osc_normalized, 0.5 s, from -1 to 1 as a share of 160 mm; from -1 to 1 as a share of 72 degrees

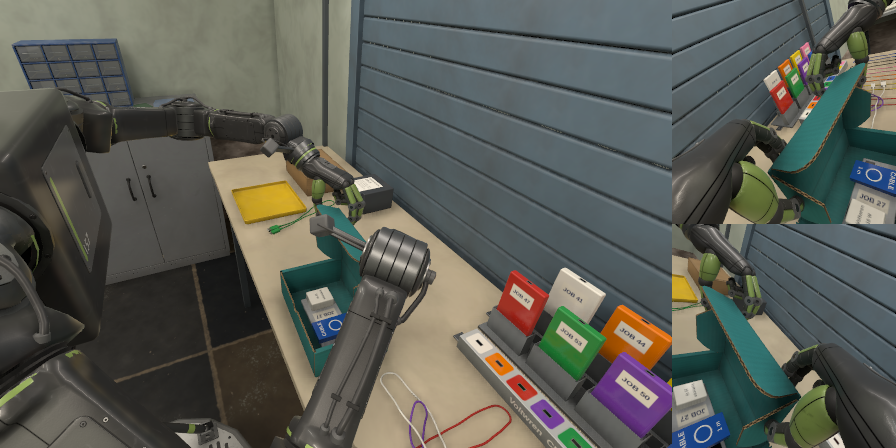R 503 -127 188, 3 33 -94, 78 58 23, 42, tips 14 18 124, 24 75 125, 6 74 125, -10 40 66, -22 40 60. L 511 57 189, 0 -34 -94, -72 65 -23, 42, tips 14 -17 124, 24 -74 125, 7 -74 125, -10 -40 66, -22 -39 60. Base. Camera 235 -510 592, 36 76 -55, 91 -42 2

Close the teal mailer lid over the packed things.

[-0.252, 0.015, -0.120, -0.008, -0.123, -0.001, 0.18, 0.002, 0.007, 0.000, 0.000, -0.005, 0.006, 0.000, 0.000, 0.000, 0.000, 0.000, 0.000, 0.000, 0.000, 0.000, -0.255, 0.009, -0.117, -0.005, -0.123, -0.002, 0.19, 0.004, -0.012, 0.003, 0.000, 0.000, 0.000, 0.000, 0.000, 0.000, 0.000, 0.000, 0.000, 0.000, 0.000, 0.000, 0.000, 0.000, 0.000]
